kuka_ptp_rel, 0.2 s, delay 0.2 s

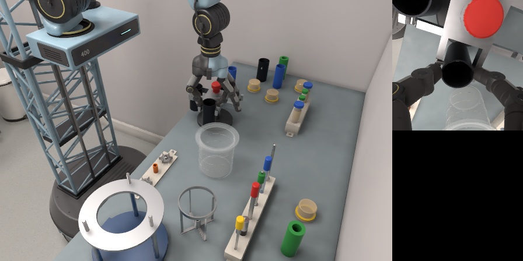R joints -18 32 -10 125 16 24 -30, 573 87 147, 0 2 -100, 90 43 1, 42, tips 0 -34 176, 30 97 175, 0 31 178, -30 97 175. Torso joints 608. Base. Camera 977 -676 746, -39 65 -65, 86 51 0

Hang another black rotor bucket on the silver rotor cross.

PTP_REL {A1 -0.15, A2 -0.32, A3 -0.15, A4 0.01, A5 -0.13, A6 0.31, A7 0.14}
GRIP(45.4)
SET_thumb({thumb_x 0.0, thumb_y -1.3, thumb_z 0.3})
SET_middle({middle_x 0.0, middle_y 1.9, middle_z 0.4})
